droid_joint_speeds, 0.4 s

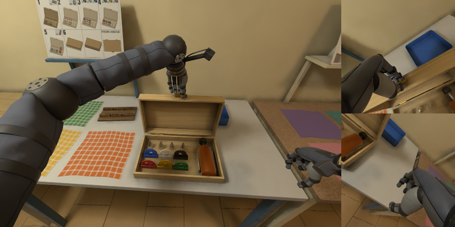R joints 51 106 -57 139 66 -51 47, 383 -371 152, -1 0 -100, 100 0 -1, 27, tips 15 18 124, 15 76 125, 6 44 75, -10 40 66, -22 39 59. L joints 99 10 -83 69 68 -78 61, 660 -33 268, -3 -11 -99, -100 3 3, 1, tips 15 -33 124, 21 -48 125, 4 -49 125, -12 -50 121, -27 -49 109. Torso joints 651. Base. Head 1 38. Camera 137 2 575, 79 2 -62, 3 -100 0

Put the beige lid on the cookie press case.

[0.00, 0.00, 0.00, 0.00, 0.00, 0.00, 0.00, 0.72, 0.000, 0.000, 0.000, 0.000, 0.000, 0.000, 0.000, 0.000, 0.000, 0.000, 0.000, 0.000, 0.000, 0.000, 0.000, -0.01, 0.26, -0.07, 0.78, -0.39, -0.02, 0.55, 1.00, 0.000, 0.000, 0.000, 0.000, 0.000, 0.000, 0.000, 0.000, 0.000, 0.000, 0.000, 0.000, 0.000, 0.000, 0.000, 0.000, 0.000, 0.000, 0.000, 0.00, 0.00]
